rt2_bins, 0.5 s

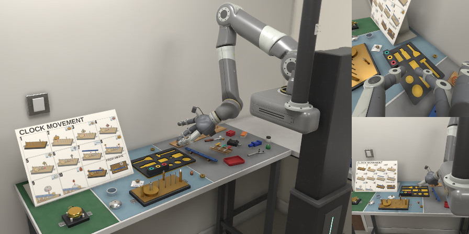R 448 274 988, 49 63 -60, 81 -59 4, 20, tips 0 -23 176, 30 123 158, 0 20 178, -30 124 157. Camera -691 1082 1599, 78 -53 -34, -56 -83 0

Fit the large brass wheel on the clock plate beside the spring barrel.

0 179 48 126 131 129 81 222 128 128 128 128 128 128 128 128 128 128 128 128
